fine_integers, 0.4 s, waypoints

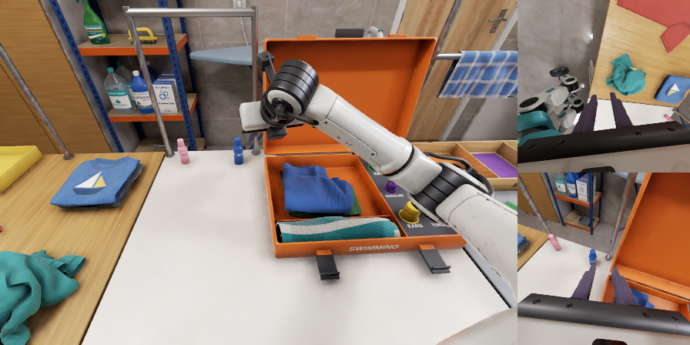R 623 -251 957, 70 -11 -71, -16 -99 0, 38. L 353 355 1022, 14 -26 -96, 99 2 14, 31. Base. Head -24 40. Camera 148 -35 1269, 70 -31 -64, -41 -91 0
62310,-25082,95651,28390,-2282,11697,3849,35311,35531,102156,20141,20217,-1207,3115,0,0,0,-4204,6985

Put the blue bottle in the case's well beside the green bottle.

70982,-22073,90689,28130,-3007,11716,3849,35316,35541,102149,20135,20213,-1221,3115,0,-4,-4,-4197,6986
